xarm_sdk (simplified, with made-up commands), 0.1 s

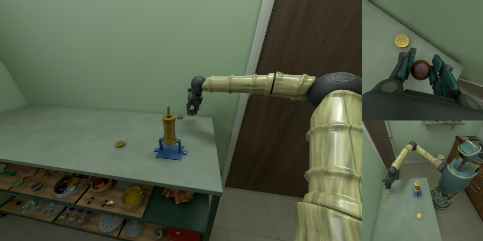R 855 -353 88, 49 -7 -87, -17 -99 -1, 41. Base. Head -19 28. Camera 137 -30 422, 84 -28 -47, -32 -95 0
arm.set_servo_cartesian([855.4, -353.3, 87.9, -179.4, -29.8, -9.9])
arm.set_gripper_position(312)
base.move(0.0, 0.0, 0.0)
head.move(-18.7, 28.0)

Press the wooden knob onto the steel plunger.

arm.set_servo_cartesian([830.2, -326.3, 127.4, -179.4, -29.8, -6.9])
arm.set_gripper_position(252)
head.move(-18.6, 28.0)
